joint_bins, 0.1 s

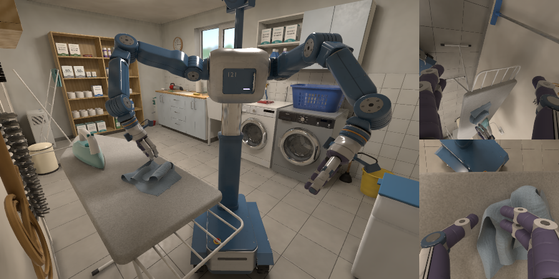R joints 141 65 103 -47 -52 -48, 403 -394 951, -14 36 -92, 72 68 16, 31, tips 0 -25 145, 12 24 146, -12 24 147. L joints 108 4 54 46 -52 110, 729 128 1012, 20 -57 -79, 75 -43 50, 126, tips 0 75 145, 12 -74 147, -12 -74 147. Torso joints 838. Camera 1152 -136 1296, -94 -1 -34, -1 100 0

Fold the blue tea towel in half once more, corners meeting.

128 130 130 122 131 121 64 128 128 128 128 128 128 128 128 128 128 128 128 128 128 128 255 128 128 128 128 128 128 128 128 128 128
